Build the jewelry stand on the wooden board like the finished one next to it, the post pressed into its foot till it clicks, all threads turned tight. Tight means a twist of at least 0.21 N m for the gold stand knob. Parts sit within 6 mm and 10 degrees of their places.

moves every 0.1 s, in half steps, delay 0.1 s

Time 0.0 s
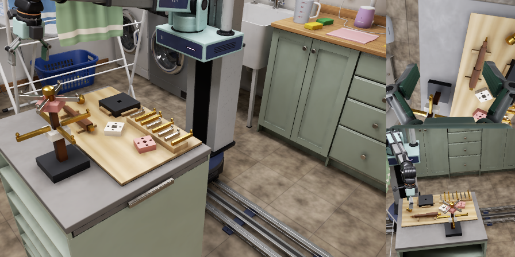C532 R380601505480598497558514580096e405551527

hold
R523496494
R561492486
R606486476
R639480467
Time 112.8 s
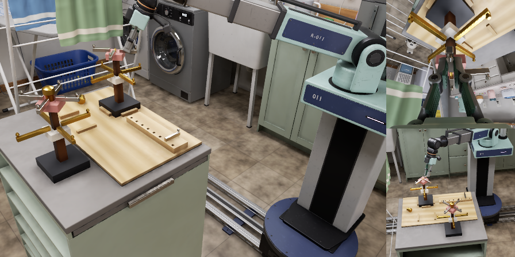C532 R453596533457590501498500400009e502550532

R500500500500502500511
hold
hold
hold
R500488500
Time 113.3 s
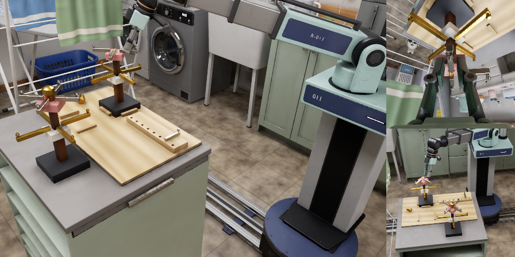C532 R453596533457590501498500400020e502550532

R500468500
R499458484
R496462455
R502484417
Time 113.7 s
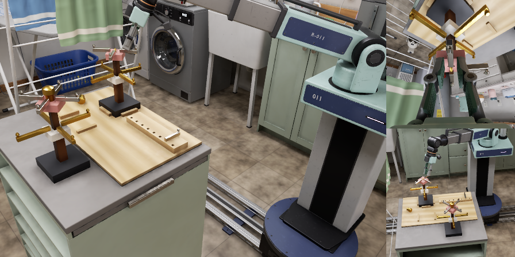C532 R453592533457590501498500400020e502547531

R520512380
R543540360501492497500
R567566356503478495500
R584584363503460491500
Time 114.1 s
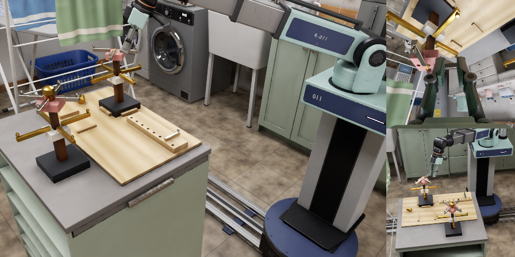C532 R455592517458591501498500400020e504547518

R598598375505440488500
R604608388504424486500
R610614399504414486500
R611620409501416489500
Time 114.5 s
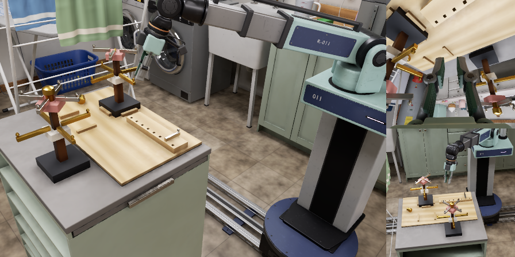C532 R470607496464593493526503403020e515559504

R609624420499424492500
R596624433498444494500
R579616451499466496500
R553600468
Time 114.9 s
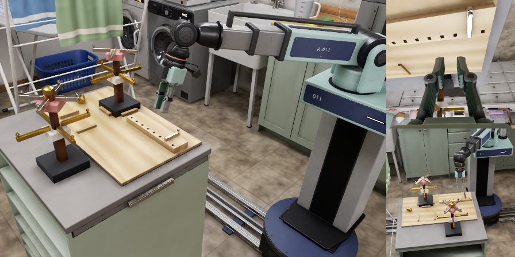C532 R487627482474595480564501423020e526575499

R530580484
R513560494
R504544499
R500530500
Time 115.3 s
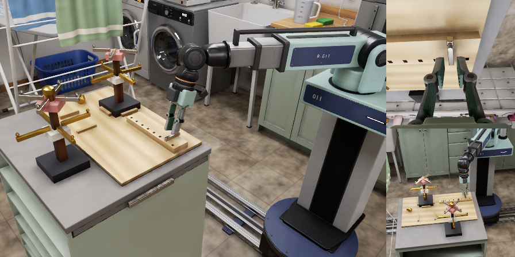C532 R494641478477595478569500428020e531587497

R500516500
hold
hold
hold
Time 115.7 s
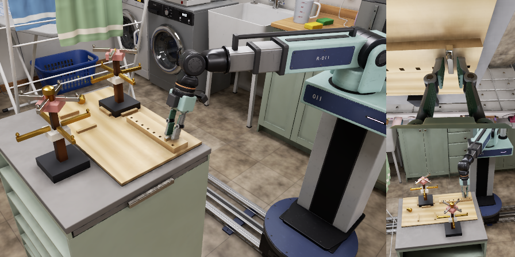C532 R494645478477595478569500428020e531590497

R500502500500500500480
hold
hold
hold
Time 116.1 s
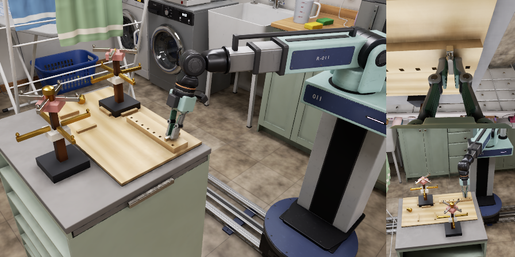C532 R494645478477595478569500428009e531590497

R500496500
R500476500
R497450503
R483420514500498500500
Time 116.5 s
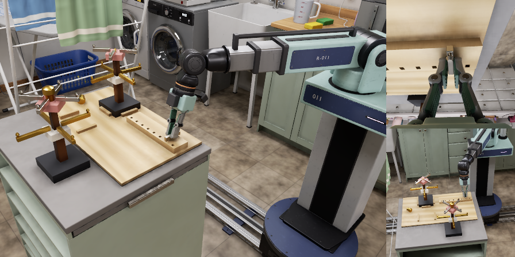C532 R494644478477595478569500428009e531590497

R467396528500492500500
R441380551502482499500
R422372570502472499500
R406372585503462497500
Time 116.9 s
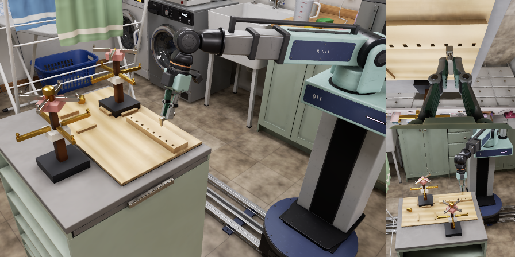C532 R488627483478595477573500431009e527578500

R399376596501454497500
R396382606501448497500
R396390612502446499500
R396396620500446500500
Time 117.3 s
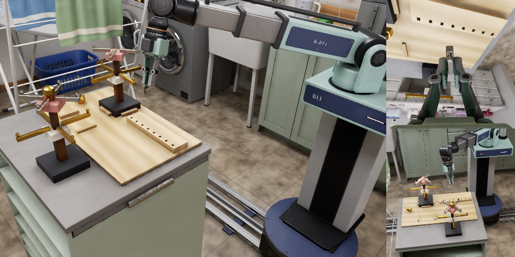C532 R472607498486595473588500452009e507560513

R397402624500446500500
R401412633498448501500
R402420639498452501500
R411440645496460501500
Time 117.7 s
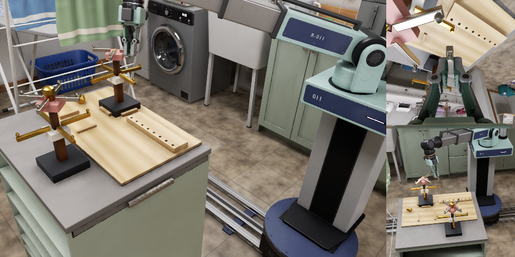C532 R456592519494595470598500480009e486545532

R421460644496466501500
R443494622
R464520590
R483532552
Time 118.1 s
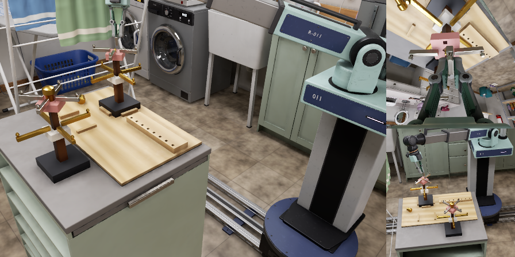C532 R443586540499594467600500497009e469538553

R493530523
hold
hold
hold
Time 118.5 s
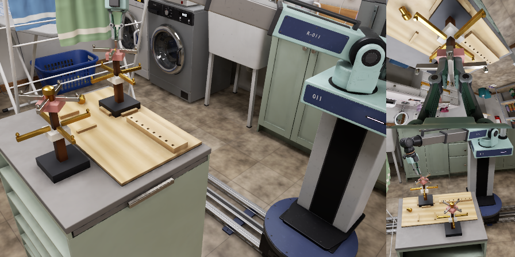C532 R442590545499595467600500498009e466542559

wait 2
R499504498
R499506498
R499510498
R500512500
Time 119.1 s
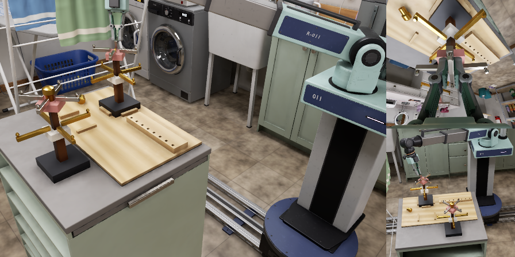C532 R442591545499595468600500498009e466543559

R500514500
R500516500
R500516500
R500516500
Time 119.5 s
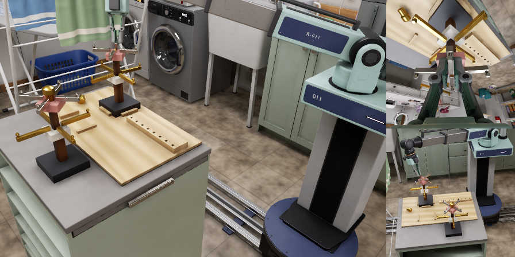C532 R442593545499595468600500498009e466545559

R500516500
R500514500
R500510500
R500506500
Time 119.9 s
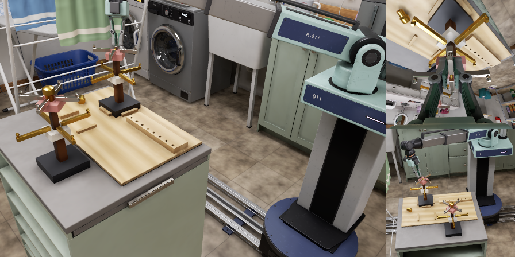C532 R442596545499595468600500497009e467547559

hold
hold
R500500500500500500533
hold
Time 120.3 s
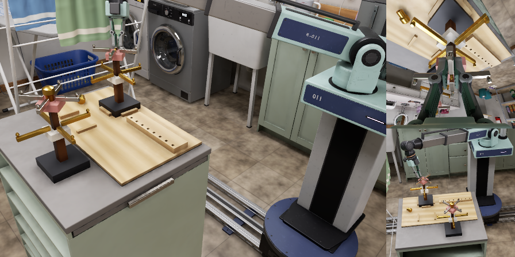C532 R442596545499595468600500497009e467548559

hold
hold
R500496500
R500478500
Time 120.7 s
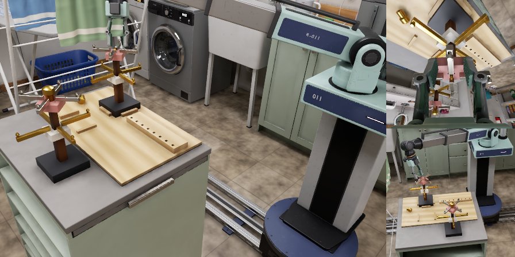C532 R442596545499595468600500498042e467548559

R497460497
R484450484
R463452464503498501500
R428468435515498501500
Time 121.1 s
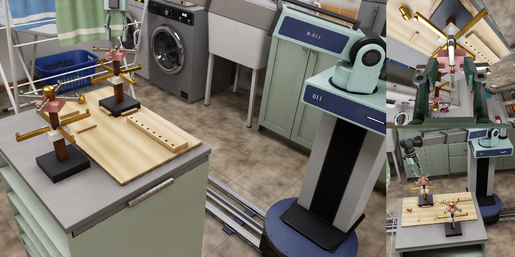C532 R441590544499595468600500497042e466543558

R397486411531496505500
R375516402556492509500
R366542407578488512500
R374572430592486512500
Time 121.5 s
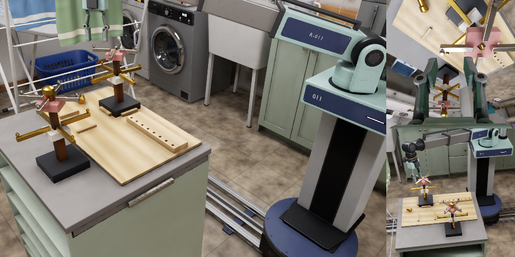C532 R425589531497599486600503501042e453538541

R388594459599486512500
R411620498604486510500
R435638532606486510500
R462650559604488508500
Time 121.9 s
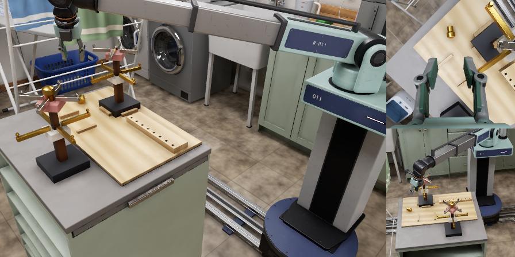C532 R407604525491592538599506511042e438552508

R484656573597490506500
R500654570573492504500
R508644558547494502500
R509608539
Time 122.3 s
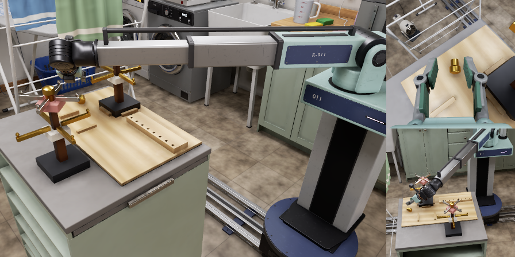C532 R404629535485563577598501518042e437589495

R507566523
R503530510
hold
hold
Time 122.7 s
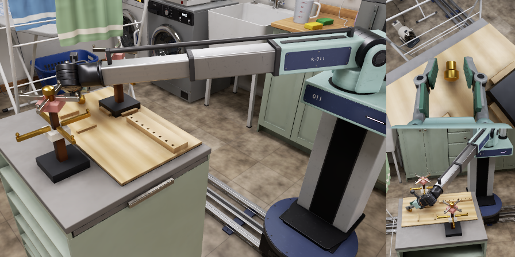C532 R405640538484558580598500519042e439605496

R500502500
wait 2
R500522500
R500542500
R500558500
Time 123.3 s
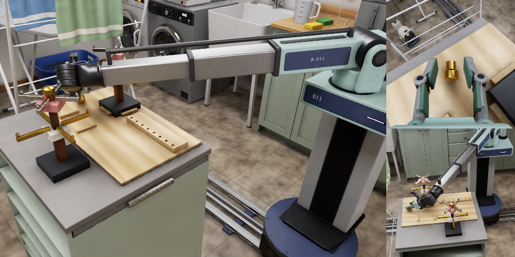C532 R405641539484558580598500519042e438606496

R500556500
R502538499
R502520499
hold
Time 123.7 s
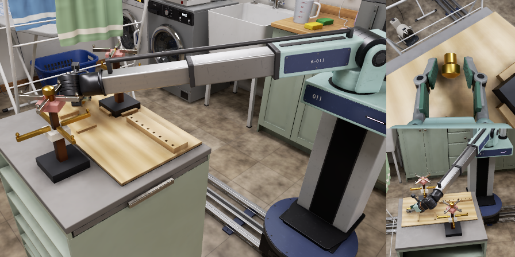C532 R405649539484558580598500519042e438613496

R500504500
hold
hold
hold
R500500500500498500460
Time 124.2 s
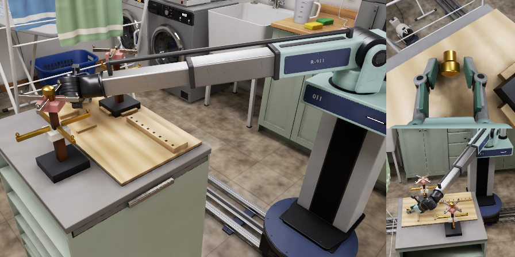C532 R405650538484558580598500519042e438614496

R500500500500498500460
R500500500500500500460
hold
R498500501
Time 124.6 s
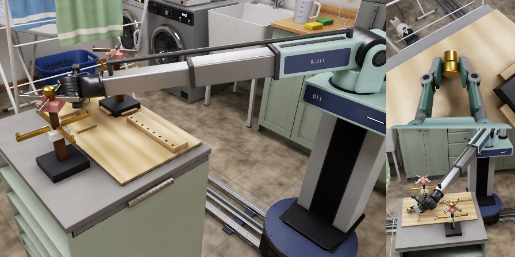C532 R405650538484558580598500519028e439614496

R498490501
R499474496
R498446482497500503500
R497420459492502507500
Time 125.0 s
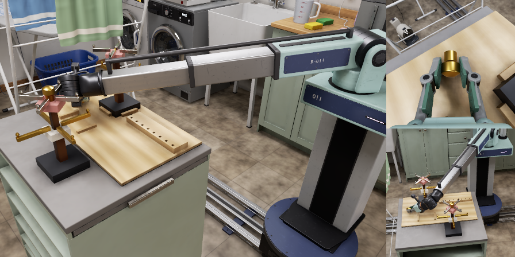C532 R405648538484558580598500519028e438613496

R498396429469508521500
R501382405444516535500
R512370395420524545500
R523366398405532550500
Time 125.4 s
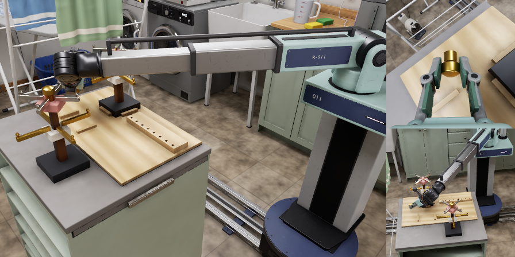C532 R405632527480570569598515512028e440596492

R541364419396538549500
R557364443390542544500
R576368475386544537500
R590374504383546530500
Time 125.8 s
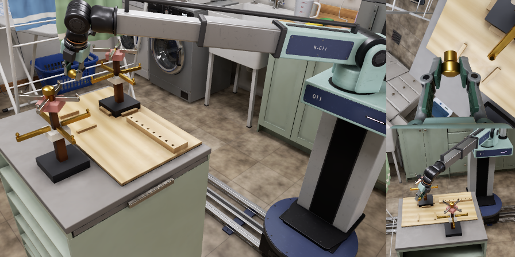C532 R411611515469591528590538477028e451565499

R604386535382546520500
R613396562387544514500
R614416585401536507500
R611438594421526503500
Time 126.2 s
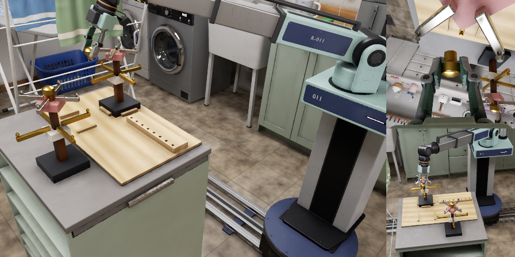C532 R427593520459589479574519436028e472549527

R589472585449516500500
R563498564
R535514537
R516518518
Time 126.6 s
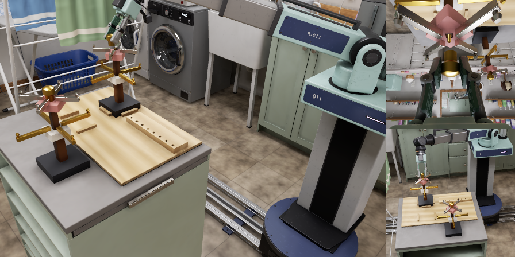C532 R441588533455579459568500427028e490548551

hold
hold
hold
hold
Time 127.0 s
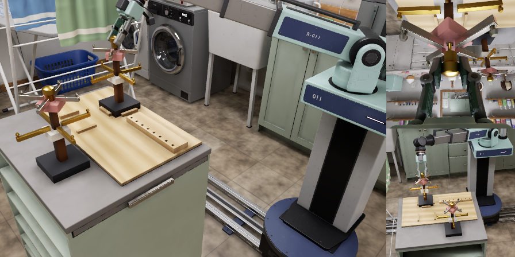C532 R442590534455579459568500427028e492550553

R500502500
R501504502
R501506502
R501510502
R500512500
R500514500
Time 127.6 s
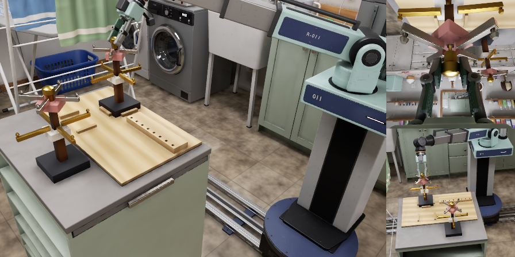C532 R442591534456579459568500427028e492551554

R500516500
R500514500
hold
hold
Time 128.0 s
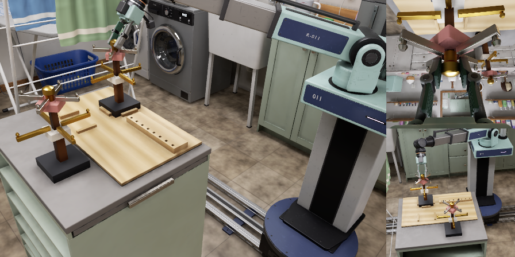C532 R442593534455579459568500427028e492553554

R500500500500500500500
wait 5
R500500500500500500516
hold
hold
hold
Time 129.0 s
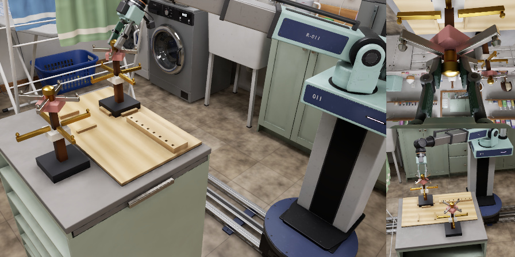C532 R443593534455579459568500427028e492553553

hold
hold
R497496499504494501500
R492478490526468502500
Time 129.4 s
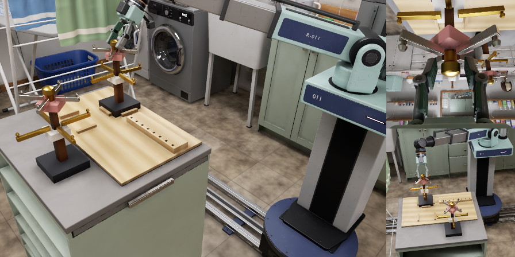C532 R443593534455579459568500427044e492553553

R487460481551438502500
R486446477570408502500
R491444480575392499500
R501454489570388494500
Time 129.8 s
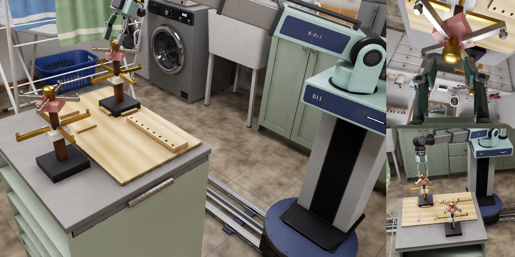C532 R441587532467589468588518456044e486545548

R508472498561390488500
R511506507555384482500
R509534514549382478500
R504552518539398477500
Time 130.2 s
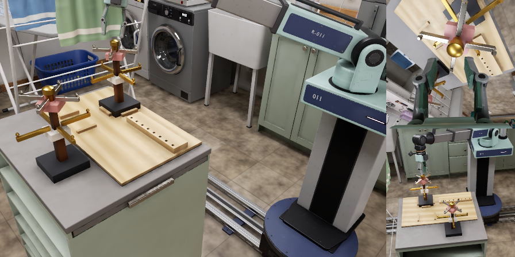C532 R442584531487598487596516523044e474535538

R498552513527424481500
R497536509515456489500
hold
hold
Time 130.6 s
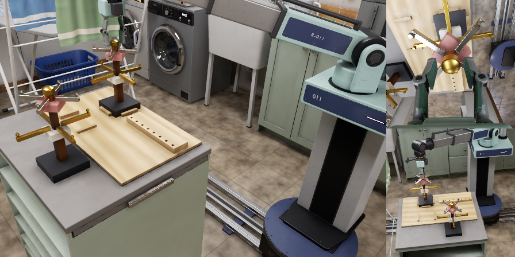C532 R442591533500600499579500561044e466540533

hold
hold
R500500500500548500482
R500500500500596500500
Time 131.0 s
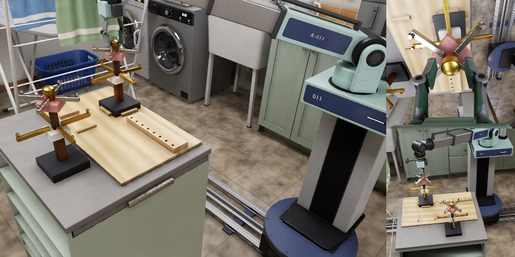C532 R442591534500600500578500562044e466540533

R500500500500636500500
R500500500500652500500
R500500500500656500500
R500500500500658500500
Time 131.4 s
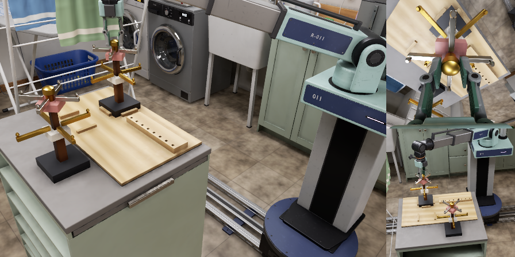C532 R442591534500600500600500496029e466540533

R500500500500658500500
R500500500500658500500
R500500500500656500500
R500500500500656500500
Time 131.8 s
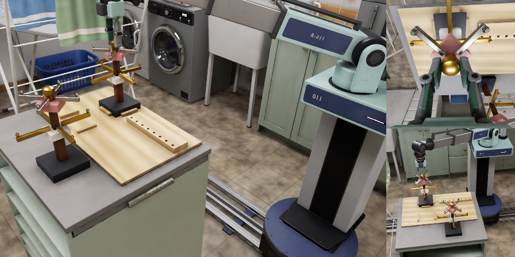C532 R442591534500600500561500421029e466541533

R500500500500658500500
R500500500500658500500
R500500500500658500500
R500500500500658500500
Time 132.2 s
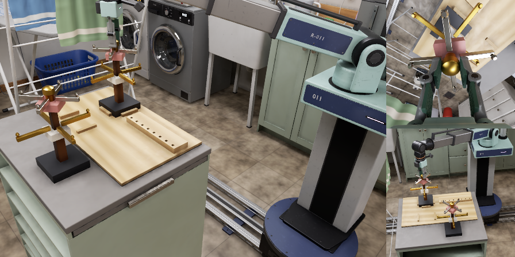C532 R442591534500600500479500402029e466541533

R500500500500658500500
R500500500500658500500
R500500500500658500500
R500500500500658500500
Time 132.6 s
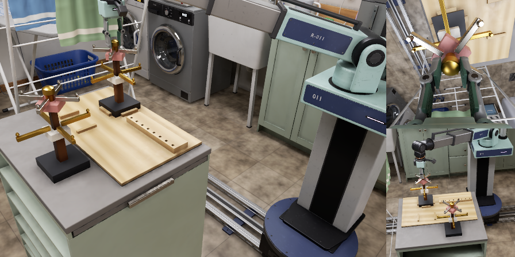C532 R442591533500600500412500453029e466541533

R500500500500658500500
R501500502500656500500
R501500502500656500500
R501500502500658500500
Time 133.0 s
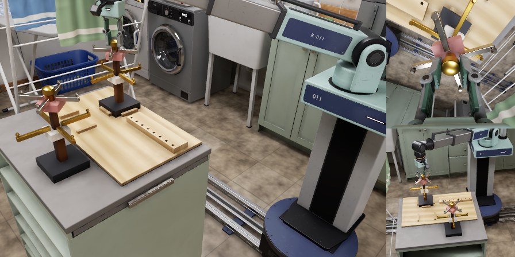C532 R442591533500600500407500537029e466541533

R500500500500658500500
R500500500500650500500
R500500500500610500500
hold
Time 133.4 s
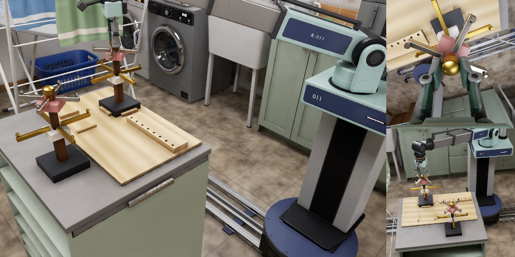C532 R442591534500600500466500594029e466541533

hold
hold
hold
hold
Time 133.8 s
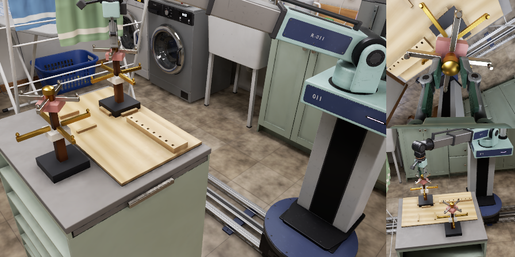C532 R442592534500600500483500599029e466541533

R500500500500454500510
R500500500500408500508
R500500500500370500500
R500500500500354500500
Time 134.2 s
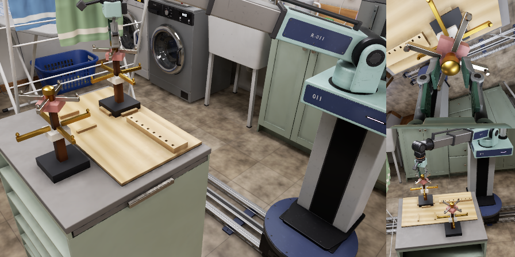C532 R442591534500600500457500590037e466541533

R500500500500350500500
R500500500500348500500
R500500500500348500500
R500500500500348500500
